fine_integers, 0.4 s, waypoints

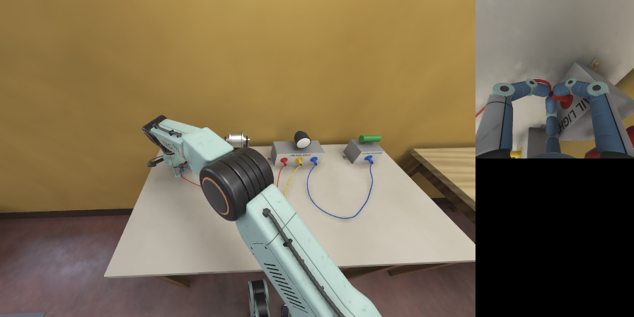R 537 433 39, 23 0 -97, 97 -1 23, 11, tips 0 -17 132, 11 0 132, -12 1 132. Base. Head -2 46. Camera 63 207 583, 69 -3 -72, -4 -100 0
53674,43335,3906,21082,20908,2435,1101,0,-1723,13151,1091,-18,13169,-1236,53,13219,0,0,0,-412,8109

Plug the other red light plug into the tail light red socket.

53820,43237,3818,21161,20831,2476,0,0,-448,12572,-340,-158,12119,286,-128,12146,52,5,-15,-412,8089
